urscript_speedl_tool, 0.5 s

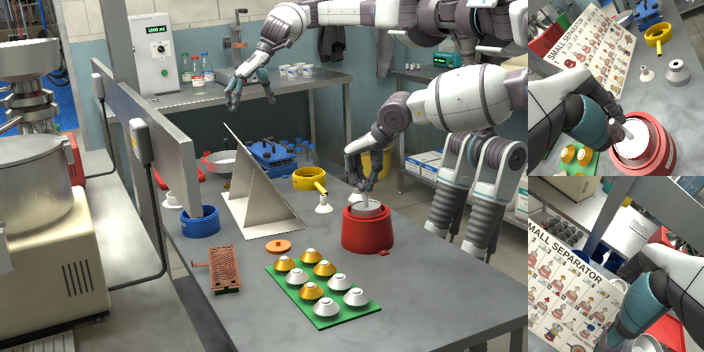R -72 371 1784, 0 100 0, -92 0 -40, 119, tips 21 -14 152, 30 130 154, 6 130 155. L 227 538 1375, 1 100 4, 74 2 -67, 0, tips 21 -45 153, 34 -69 156, 9 -59 152. Base. Camera 716, -3 34 94, 100 9 0

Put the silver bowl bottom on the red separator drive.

speedl(in_tool([0.000, 0.000, 0.000, 0.00, 0.00, 0.00]), a=5) # right
rq_move(0) # right
set_thumb([0.000, 0.000, 0.000]) # right
set_index([0.000, 0.000, 0.000]) # right
set_middle([0.000, 0.000, 0.000]) # right
speedl(in_tool([0.000, -0.001, 0.003, 0.00, 0.00, 0.00]), a=5) # left
rq_move(255) # left
set_thumb([0.000, 0.000, 0.000]) # left
set_index([0.000, -0.001, -0.001]) # left
set_middle([0.000, 0.000, 0.000]) # left
set_base([0.000, 0.000, 0.000])
